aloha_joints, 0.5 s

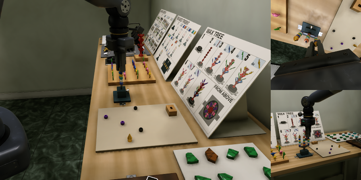R joints -4 39 77 0 64 1, 555 37 143, 0 0 -100, 6 -100 0, 13. Torso joints 546. Base. Camera 102 -608 420, 57 70 -43, 77 -63 -1
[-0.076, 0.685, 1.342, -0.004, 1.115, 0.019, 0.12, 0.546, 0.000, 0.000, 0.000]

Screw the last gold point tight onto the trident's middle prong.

[-0.075, 0.683, 1.345, -0.002, 1.113, 0.017, 0.25, 0.546, 0.000, 0.000, 0.000]
